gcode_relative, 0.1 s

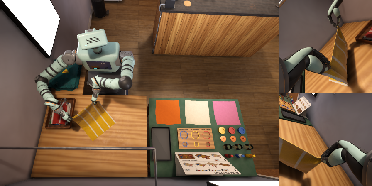R 506 -208 269, 4 22 -97, 86 49 14, 0, tips 13 38 102, 16 45 105, 4 43 103. L 356 -34 268, 9 -7 -99, -99 11 -9, 0, tips 13 -36 103, 18 -47 105, 4 -46 104. Base. Camera 758 288 1495, -37 4 -93, -1 100 4

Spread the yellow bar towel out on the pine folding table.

T1 G91 G1 X-4.1 Y-4.0 Z-5.5 A-0.1 B0.1 C-0.3 S0.0
T2 G91 G1 X-4.8 Y-3.9 Z-5.4
